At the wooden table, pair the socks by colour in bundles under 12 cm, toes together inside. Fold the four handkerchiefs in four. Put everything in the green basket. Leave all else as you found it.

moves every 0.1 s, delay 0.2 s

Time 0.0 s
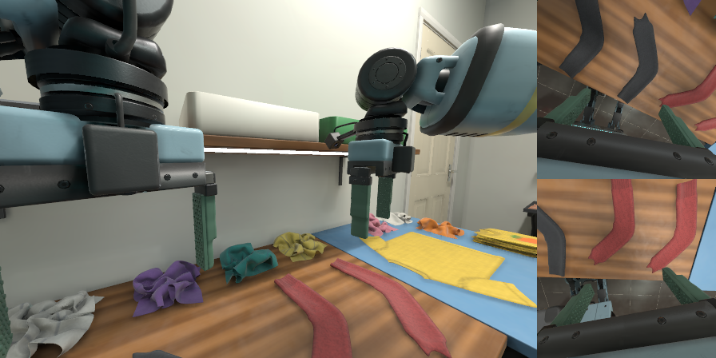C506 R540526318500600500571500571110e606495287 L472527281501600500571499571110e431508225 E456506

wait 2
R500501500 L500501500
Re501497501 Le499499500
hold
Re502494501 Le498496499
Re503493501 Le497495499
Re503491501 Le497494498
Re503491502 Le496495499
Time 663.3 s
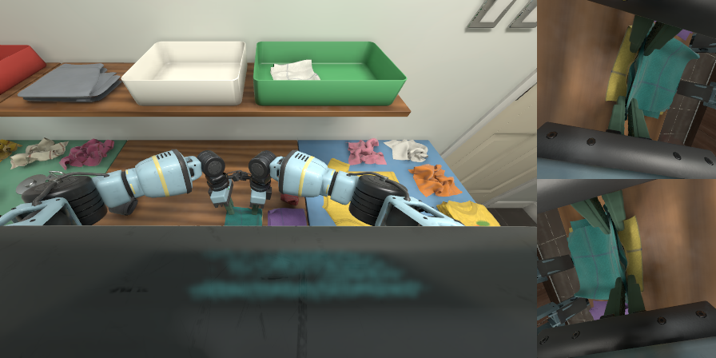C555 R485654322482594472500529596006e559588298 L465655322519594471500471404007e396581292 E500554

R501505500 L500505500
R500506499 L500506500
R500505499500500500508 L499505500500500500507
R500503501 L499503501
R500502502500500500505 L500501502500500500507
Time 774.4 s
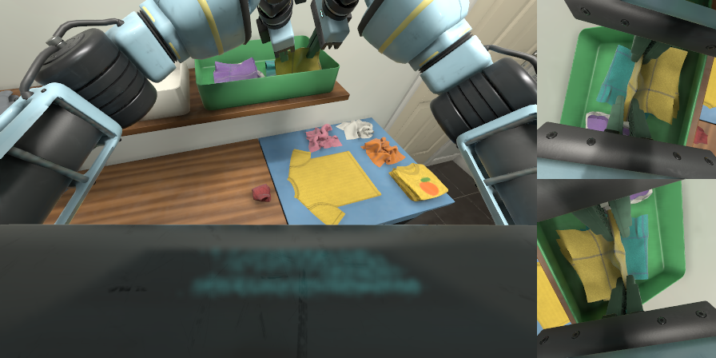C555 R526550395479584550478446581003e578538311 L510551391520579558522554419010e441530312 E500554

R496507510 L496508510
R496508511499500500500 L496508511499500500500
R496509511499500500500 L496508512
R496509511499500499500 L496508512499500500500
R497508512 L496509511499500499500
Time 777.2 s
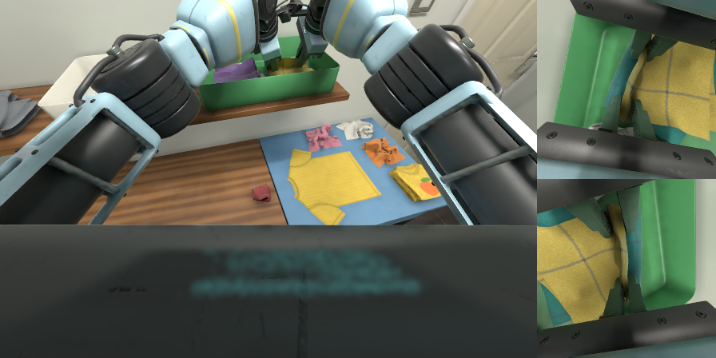C555 R522562410481587546477450584022e545527310 L505562407521581554522550416026e460530308 E500554

hold
hold
R500500500
hold
hold
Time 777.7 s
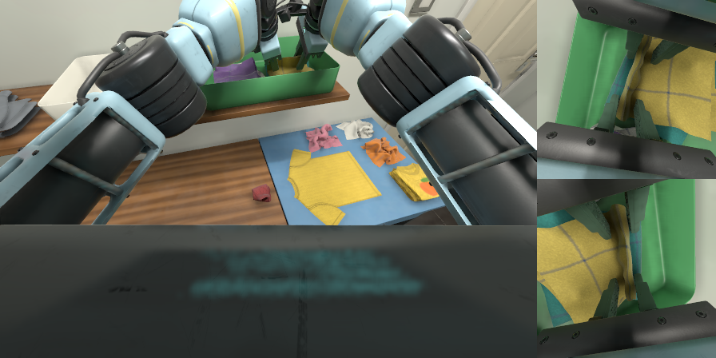C555 R522562410481587546477450584026e544527309 L504562407521581554522550416026e461530308 E500554

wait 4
L500501500
hold
hold
hold
R499498505503500501500e518511505 L499499502503499500500
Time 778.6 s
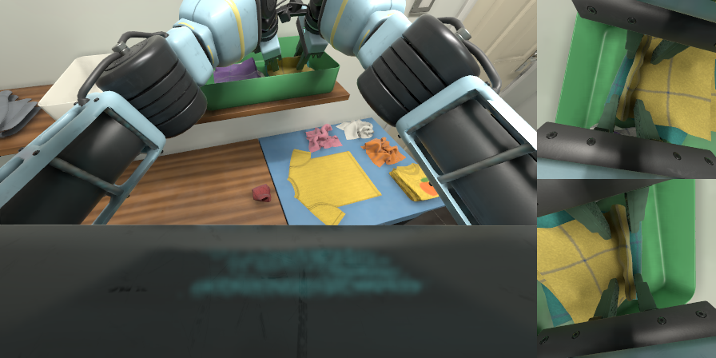C555 R522562410481587546477450584026e544527309 L505562407521581554522550416026e461530308 E500554

R499498506505500502503e538522509 L498498504505499501503
R499499508508500503500e538523507 L497499507507500502500
R498496511511500503500 L498496510510500502500
R497491512512500504500 L497492511512500503500
R496490512511500504497 L495490512511500503500
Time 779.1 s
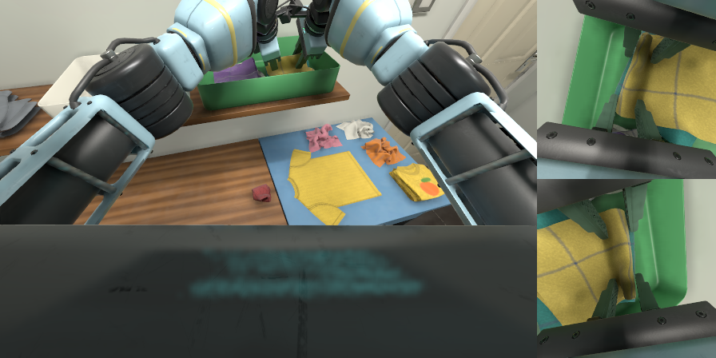C555 R521560414478580556479440577029e558535312 L503561410518575563521560423029e453533310 E500554

R498485510508500502500 L497485509508500502500
R500482505505500501500 L499481504505500501500
R500481500503500501500 L499481500
R501482498 L499483498501500500500
R502483495 L500483494500500500500e495488499
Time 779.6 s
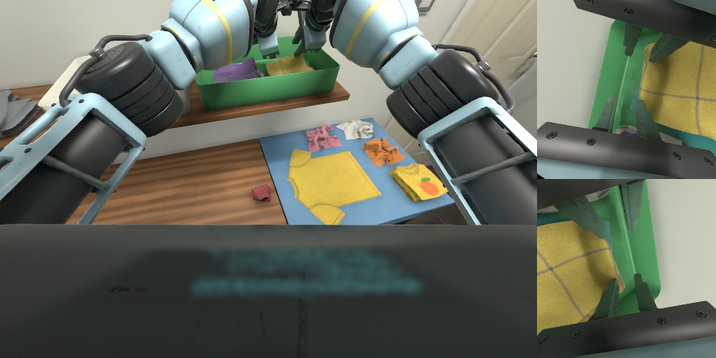C555 R520552418475571566482429569026e561535312 L502553414516567573519570431029e451532311 E500554

R502485492499499500503 L499484491e491488500
R503486489498499500500 L500486488498500501500e489491500
R503488487497499500500 L500489486497499500500e489493501
R503490487 L500489485498499500500e489494501
R502488487499500500500 L500486485499500500500e489493499
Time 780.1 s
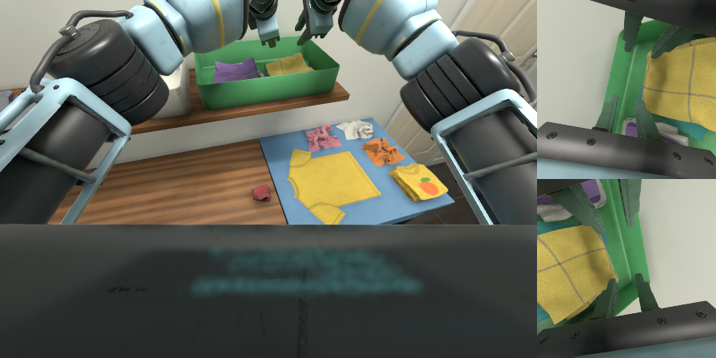C555 R521544413474572564481431570029e566533312 L502545408515569571519569430029e446527311 E500554

R503491486498500500500 L500490485498500500500e491494500
R503494486497499501500 L499493485498499500500
R503493486 L500493485498499501500
R502491486499499500500 L500490484
R503493485498499500500 L500492483498500500500
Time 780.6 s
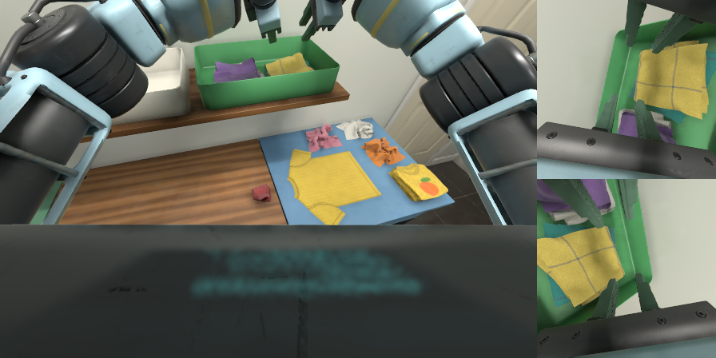C555 R523539405473574562481433572029e573532311 L502539400514570570520567428029e440523311 E500554

R503495484 L500495483498499500500
R503496485498499501500 L500495484498499500500
R502497486 L500496485
R502497489 L500497489499500500500
R501498492499500500500 L499499492
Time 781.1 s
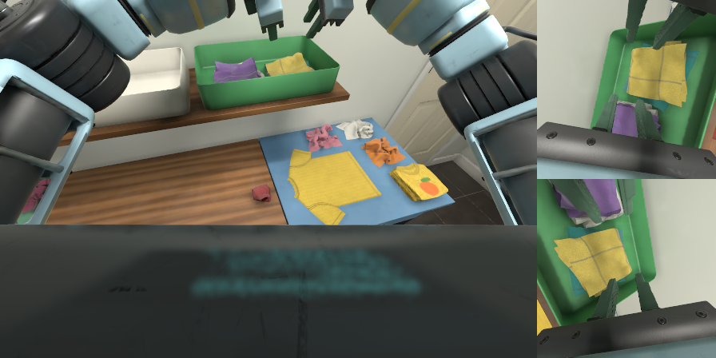C555 R524536397472575560481435573029e579533310 L502536391513572568520565427029e435522311 E500554

L500499495499500500500
R500500499
hold
hold
hold
